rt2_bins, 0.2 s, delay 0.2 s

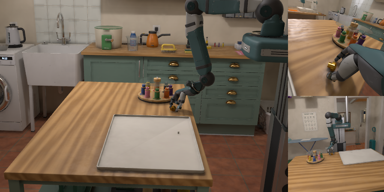R 444 -141 880, 40 26 -88, 54 -84 0, 30, tips 15 16 124, 15 78 125, 6 44 74. Base. Camera 399 1516 1469, 12 -94 -31, -99 -13 2

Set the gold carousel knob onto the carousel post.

0 128 128 128 128 128 128 198 128 129 128 128 126 128 128 128 128 128 128 128
